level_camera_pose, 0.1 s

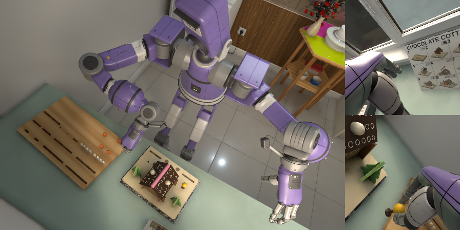R -61 956 455, -23 97 13, -47 0 -88, 8, tips 15 31 124, 16 62 125, 7 44 63, -10 42 56. L 385 660 177, 0 100 0, -3 0 100, 96, tips 15 12 123, 21 -106 124, 4 -106 125, -13 -107 122. Base. Camera 1057, 12 82 56, 99 -14 0
R485739364477597513453500412008t500500500i500500500m500500500r500500500 L596665294500600500497500600096t500500500i500500500m500500500r500500500 B500500500

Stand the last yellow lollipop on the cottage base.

R498740359477597511459500409000t501512497i502488496r500499500
